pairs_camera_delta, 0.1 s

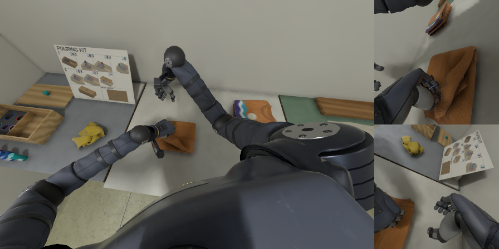R -97 -128 616, 22 58 79, -87 -25 43, 46, tips 15 16 124, 21 78 126, 4 78 125, -13 78 122, -28 80 109. L -100 53 674, -8 32 94, -79 56 -26, 0, tips 16 -44 120, 21 -58 124, 4 -58 123, -13 -58 122, -28 -60 109. Base. Head -25 60. Camera 639, 0 -50 -87

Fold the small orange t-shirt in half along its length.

R: position x=+0 y=+0 z=+0 grip=-1 thumb thumb_x=+0 thumb_y=+0 thumb_z=+0 index index_x=+0 index_y=-1 index_z=+0 middle middle_x=+0 middle_y=+0 middle_z=+0 ring ring_x=+0 ring_y=+0 ring_z=+0 little little_x=+0 little_y=+0 little_z=+0 | L: position x=-2 y=+1 z=-1 rotation rx=+0.2 ry=+0.2 rz=-0.1 thumb thumb_x=+1 thumb_y=-7 thumb_z=-2 index index_x=+0 index_y=+6 index_z=-2 middle middle_x=+0 middle_y=+2 middle_z=+0 ring ring_x=+0 ring_y=+0 ring_z=+0 little little_x=+0 little_y=+2 little_z=+0 | base forward=+0 left=+0 turn_left=+0.0
